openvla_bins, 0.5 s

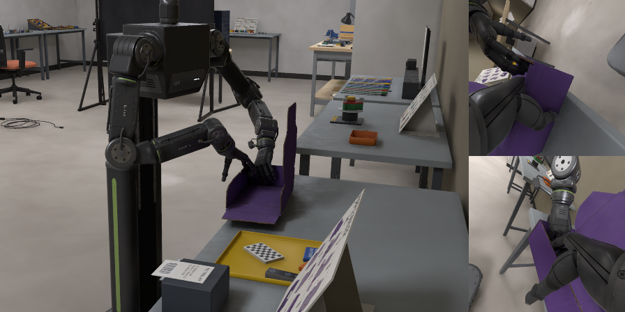R 6 65 1896, -2 93 36, 82 -19 55, 81, tips 13 -10 104, 18 88 104, 4 88 105, -11 88 102, -23 87 86. L 112 90 1984, 31 94 11, 47 -25 85, 3, tips 14 -27 103, 17 -44 105, 3 -41 103, -10 -38 100, -22 -40 91. Base. Camera 1458, 2 -96 -27

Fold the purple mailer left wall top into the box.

118 127 133 127 128 130 255 128 128 128 128 128 128 128 128 128 128 128 128 128 128 128 128 128 128 128 128 128 0 128 128 128 128 128 128 128 128 128 128 128 128 128 128 128 128 128 128
